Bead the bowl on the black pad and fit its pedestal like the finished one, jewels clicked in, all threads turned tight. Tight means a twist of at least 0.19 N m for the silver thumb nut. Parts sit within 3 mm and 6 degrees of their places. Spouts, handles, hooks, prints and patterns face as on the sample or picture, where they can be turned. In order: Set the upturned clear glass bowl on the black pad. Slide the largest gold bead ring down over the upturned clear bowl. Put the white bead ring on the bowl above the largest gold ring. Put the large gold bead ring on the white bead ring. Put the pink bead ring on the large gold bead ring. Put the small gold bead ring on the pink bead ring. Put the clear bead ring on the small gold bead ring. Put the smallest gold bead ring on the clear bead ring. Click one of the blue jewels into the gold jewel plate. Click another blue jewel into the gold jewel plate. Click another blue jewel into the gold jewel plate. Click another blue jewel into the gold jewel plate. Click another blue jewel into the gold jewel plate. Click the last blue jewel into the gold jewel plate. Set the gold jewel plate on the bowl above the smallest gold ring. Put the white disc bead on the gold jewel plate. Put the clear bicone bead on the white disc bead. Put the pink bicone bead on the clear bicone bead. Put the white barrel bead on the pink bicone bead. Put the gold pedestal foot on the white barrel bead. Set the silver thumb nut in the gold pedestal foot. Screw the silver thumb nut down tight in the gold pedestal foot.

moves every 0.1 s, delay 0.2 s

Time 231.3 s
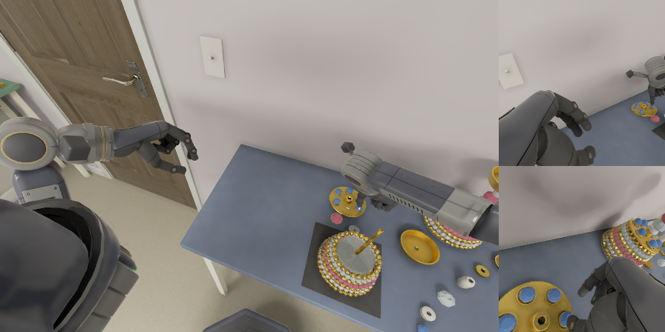C550 R590647336500600500599500515016t515525624i515569625m506543574r490540566l478539560e606573271 L465586326557582496450530419019t515470624i524436625m506436625r490460566l479460559e414622274

R499508498
R500511498t500499501
R501514498
R501517498t500498501
R501518497
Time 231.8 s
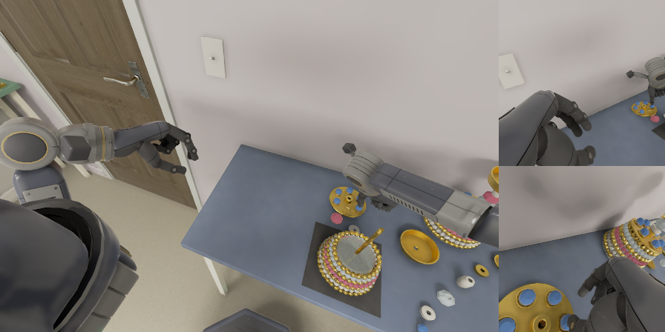C550 R591648337499600501599501515016t515525624i515569625m506543574r490540566l478539560e607574271 L465586326557582496450531419019t515470624i524436625m506436625r490460566l479460559e415622274

R500519497
R500518497t501498502
R500512497t502497502e495501506
R501505497
R500499498
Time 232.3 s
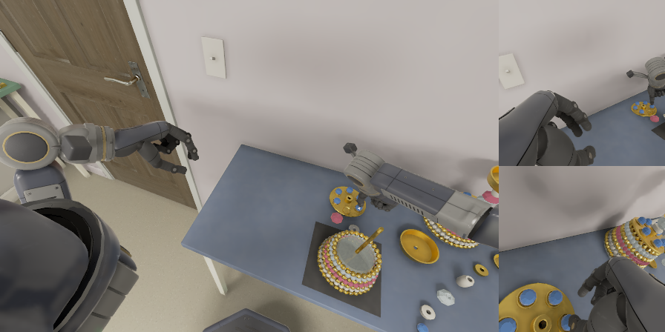C549 R591648338498600502599502515015t514526623i515569625m506543574r490540566l478539560e607575271 L465587326557582496450531419019t515470624i524436625m506436625r490460566l479460559e415622275

R498495498t501496502
R489495496
R481497495t500501500
R486499496500500499500t499502499
hold
